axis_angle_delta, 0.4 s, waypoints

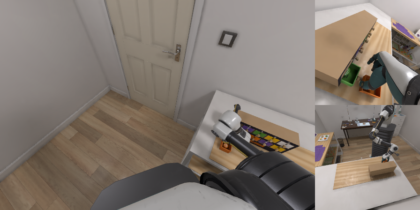R 196 -547 65, 12 -14 -98, -77 -64 0, 41, tips 15 8 125, 15 86 125, 7 43 74, -10 40 66, -22 39 59. Base. Camera 60 -29 745, 59 -19 -78, -31 -95 0

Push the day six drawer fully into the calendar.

position: 1.4 -2.8 -0.1; rotation: 0.88 0.46 -0.09 0.2; gripper: 4.1; thumb: 0.0 0.0 0.0; index: 0.0 0.0 0.0; middle: 0.0 0.0 0.0; ring: 0.0 0.0 -0.1; little: 0.0 0.0 0.0
base: 0.0 0.0 0.0
